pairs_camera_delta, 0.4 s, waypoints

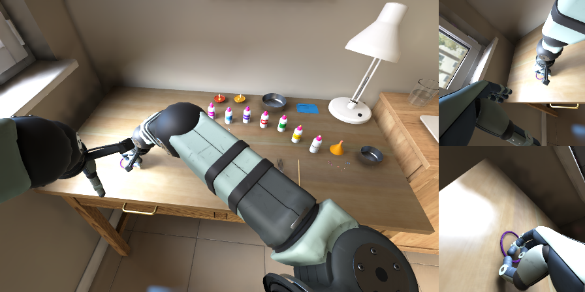R -294 65 777, 0 68 73, -85 -38 35, 0, tips 15 29 90, 16 46 92, 5 37 54, -8 35 50. L -260 61 460, 0 68 73, 62 57 -53, 81, tips 13 10 103, 18 -89 104, 3 -89 105, -11 -90 102. Camera 615, 0 -68 -73

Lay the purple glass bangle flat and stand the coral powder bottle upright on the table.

R: position x=+0 y=-39 z=-42 grip=+13 thumb thumb_x=-1 thumb_y=-7 thumb_z=+0 index index_x=-2 index_y=+11 index_z=+0 middle middle_x=+0 middle_y=-1 middle_z=+7 ring ring_x=+0 ring_y=-1 ring_z=+5 | L: position x=+0 y=+0 z=+0 rotation rx=+0.1 ry=+0.0 rz=+0.0
